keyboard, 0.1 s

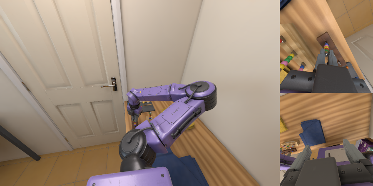R 299 139 -11, 0 100 0, 10 0 -99, 94. L -34 526 460, 0 100 0, -84 0 54, 12. Base. Head 84 33. Camera 635, 0 55 84, 100 0 0

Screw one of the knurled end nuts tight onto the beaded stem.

L> e12 x5
